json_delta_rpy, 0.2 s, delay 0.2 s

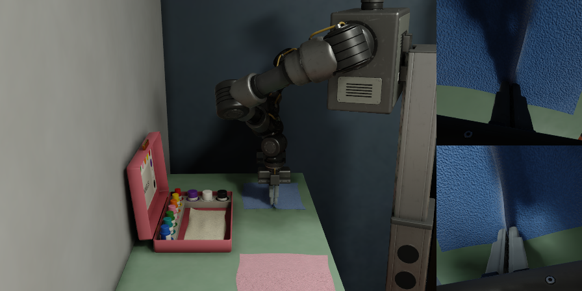R 418 -179 22, 0 1 -100, 92 38 0, 2. L 340 16 23, 0 0 -100, -92 -39 0, 2. Camera -163 1530 723, 41 -86 -30, -91 -42 -2

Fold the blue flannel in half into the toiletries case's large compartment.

{"right": {"position": {"x": -0.1, "y": -0.2, "z": 21.1}, "grip": 0.00}, "left": {"position": {"x": -0.2, "y": -0.8, "z": 21.3}, "grip": 0.01}}
